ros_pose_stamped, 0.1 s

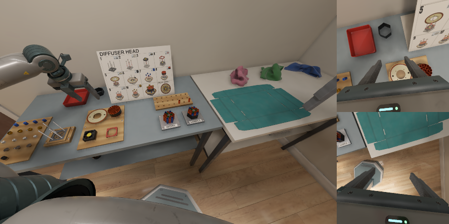R 446 -432 265, 0 0 -100, 0 -100 0, 128. L 505 535 96, 30 10 -95, 34 -94 1, 84. Base. Head 11 49. Camera 129 15 512, 65 12 -75, 19 -98 0
right_pose: {position: {x: 0.4462, y: -0.4324, z: 0.2653}, orientation: {x: -1.000, y: 0.000, z: 0.001, w: 0.001}}
right_gripper: {position: 0.1280}
left_pose: {position: {x: 0.5055, y: 0.5349, z: 0.0963}, orientation: {x: -0.972, y: -0.172, z: -0.157, w: 0.022}}
left_gripper: {position: 0.0838}
base: {forward: 0.0000, left: 0.0000, turn_left: 0.000}
head: {pan: 0.189, tilt: 0.851}

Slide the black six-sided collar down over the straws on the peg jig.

right_pose: {position: {x: 0.4465, y: -0.4325, z: 0.2652}, orientation: {x: -1.000, y: 0.000, z: 0.001, w: 0.001}}
left_pose: {position: {x: 0.5557, y: 0.5783, z: 0.0859}, orientation: {x: -0.969, y: -0.166, z: -0.178, w: 0.030}}
base: {forward: 0.0001, left: 0.0001, turn_left: 0.000}
